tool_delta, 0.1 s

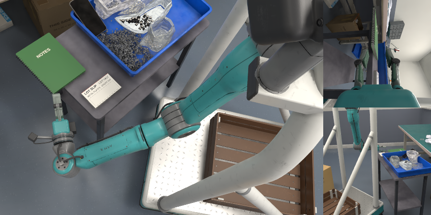R -169 1051 415, -25 4 97, 3 -100 5, 46. Camera 1726, 18 91 36, 98 -19 0

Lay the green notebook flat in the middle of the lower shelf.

R502487502495503496500
